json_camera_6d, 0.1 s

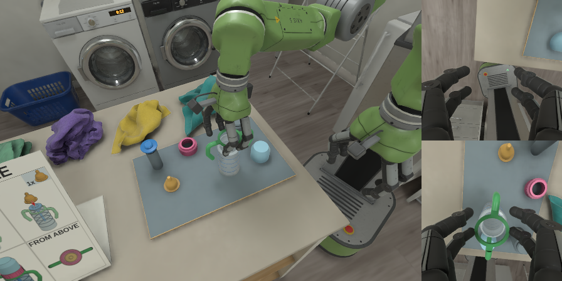R 32 -5 533, -5 69 72, -52 -64 57, 54, tips 18 -35 147, 18 35 147, -18 36 146, -18 -36 147. L 287 58 441, 6 63 78, -48 -66 57, 67, tips 18 42 147, 18 -41 147, -18 -41 147, -18 42 147. Base. Camera 563, -7 -63 -77
{"right": {"position": [0.032, -0.005, 0.533], "rotation": [-0.852, 0.348, -0.391, -0.521, -0.638, 0.567], "gripper": 0.054, "thumb": [0.018, -0.035, 0.147], "index": [0.018, 0.035, 0.147], "middle": [-0.018, 0.036, 0.146], "ring": [-0.018, -0.036, 0.147]}, "left": {"position": [0.287, 0.058, 0.441], "rotation": [-0.873, 0.412, -0.261, -0.483, -0.661, 0.574], "gripper": 0.067, "thumb": [0.018, 0.042, 0.147], "index": [0.018, -0.041, 0.147], "middle": [-0.018, -0.041, 0.147], "ring": [-0.018, 0.042, 0.147]}, "base": [0.000, 0.000, 0.000]}

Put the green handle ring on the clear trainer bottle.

{"right": {"position": [0.029, 0.002, 0.542], "rotation": [-0.852, 0.348, -0.392, -0.521, -0.637, 0.568], "gripper": 0.054, "thumb": [0.018, -0.035, 0.146], "index": [0.018, 0.035, 0.147], "middle": [-0.018, 0.033, 0.146], "ring": [-0.018, -0.032, 0.147]}, "left": {"position": [0.287, 0.058, 0.441], "rotation": [-0.873, 0.411, -0.261, -0.483, -0.661, 0.574], "gripper": 0.068, "thumb": [0.018, 0.041, 0.147], "index": [0.018, -0.042, 0.147], "middle": [-0.018, -0.042, 0.147], "ring": [-0.018, 0.042, 0.147]}, "base": [0.000, 0.000, 0.000]}
